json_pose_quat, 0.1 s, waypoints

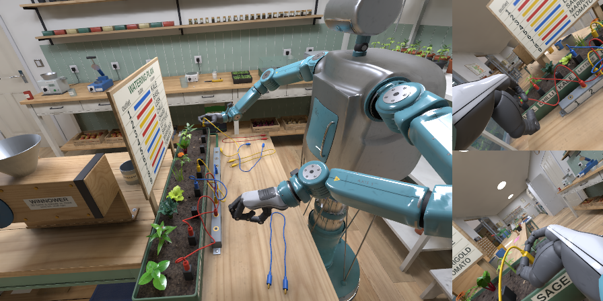R 607 -376 134, 51 86 -10, 86 -51 2, 2, tips 20 34 106, 24 57 106, 6 45 63. L 447 330 172, 36 0 -93, -93 0 -36, 12, tips 17 -28 106, 18 -66 108, 7 -43 74. Base. Camera 479 717 652, 1 -84 -54, -100 3 -7
{"right": {"position": [0.607, -0.376, 0.134], "rotation": [0.324, -0.641, -0.376, -0.585], "gripper": 0.002, "thumb": [0.020, 0.034, 0.106], "index": [0.024, 0.057, 0.106], "middle": [0.006, 0.045, 0.063]}, "left": {"position": [0.447, 0.330, 0.172], "rotation": [0.128, -0.694, 0.696, -0.129], "gripper": 0.012, "thumb": [0.017, -0.028, 0.106], "index": [0.018, -0.066, 0.108], "middle": [0.007, -0.043, 0.074]}, "base": [0.000, 0.000, 0.000]}

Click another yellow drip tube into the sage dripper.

{"right": {"position": [0.607, -0.377, 0.124], "rotation": [0.324, -0.642, -0.375, -0.585], "gripper": 0.000, "thumb": [0.021, 0.056, 0.093], "index": [0.023, 0.038, 0.093], "middle": [0.006, 0.045, 0.062]}, "left": {"position": [0.447, 0.330, 0.173], "gripper": 0.011, "thumb": [0.017, -0.029, 0.106], "index": [0.018, -0.065, 0.108]}}
